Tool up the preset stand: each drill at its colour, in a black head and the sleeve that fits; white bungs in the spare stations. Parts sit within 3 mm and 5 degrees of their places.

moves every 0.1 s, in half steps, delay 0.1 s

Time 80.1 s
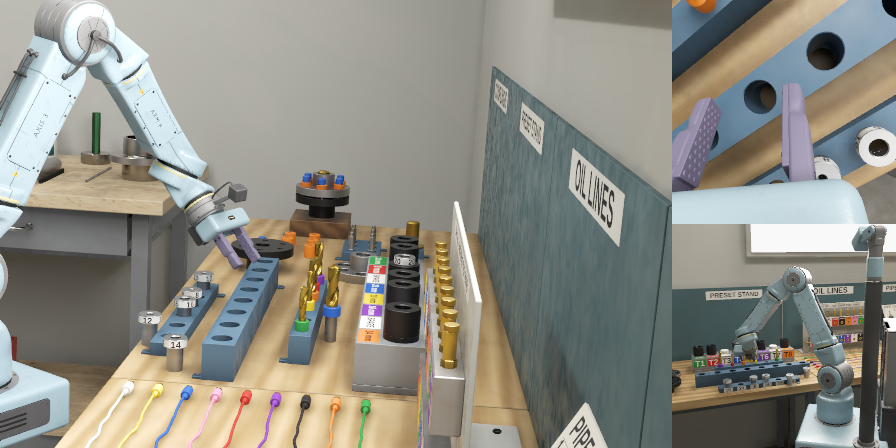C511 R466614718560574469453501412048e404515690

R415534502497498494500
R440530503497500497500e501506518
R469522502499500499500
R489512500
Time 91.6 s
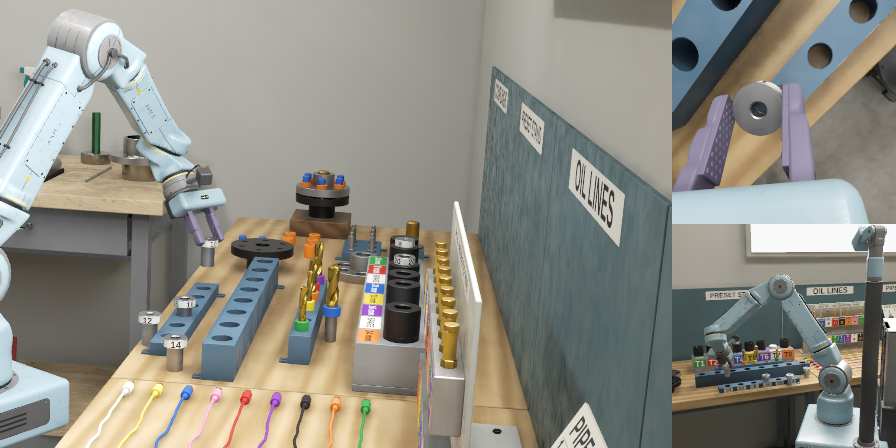C511 R455607748543582463434501425035e406520702

R583458451
R590468450
R591472448e528502471
R590474447e532504473
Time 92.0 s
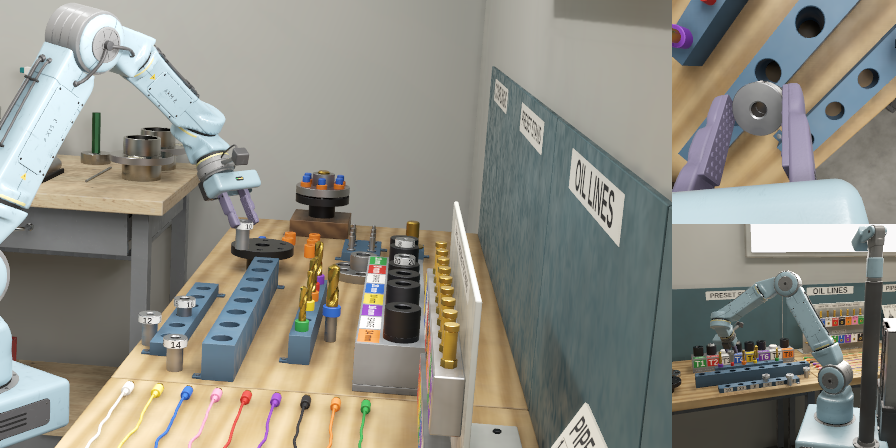C511 R474598736543582463433501425035e411520695

R590476447e531506477
R590478447e532510481
R588482448e536514483
R590484447
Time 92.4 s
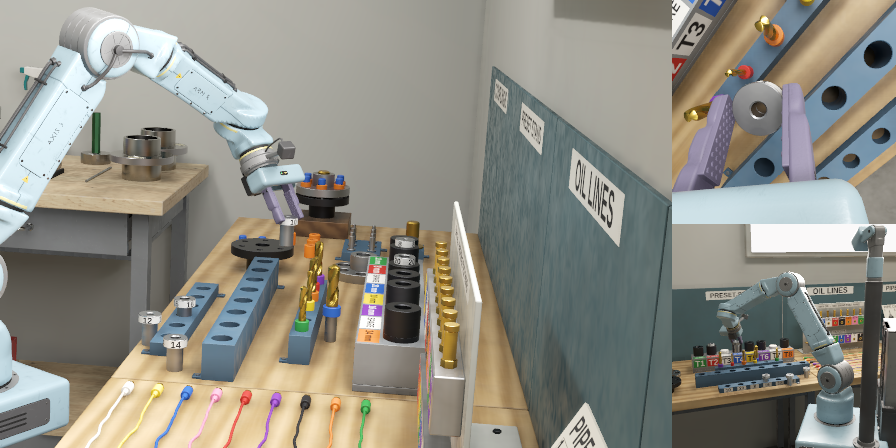C511 R494593725543582463434501425035e418522691

R591484446
R593484447
R591486448
R590490447
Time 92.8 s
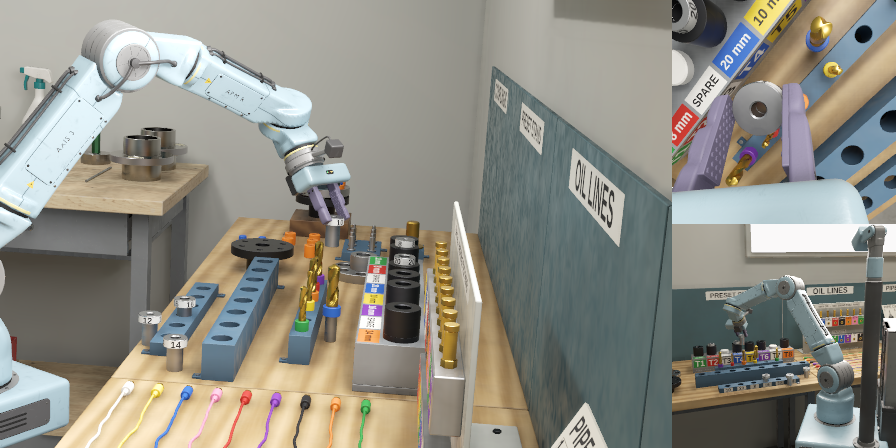C511 R514590713543582463434501425035e428527688

R590496447
R588504448
R581510452
R556520467
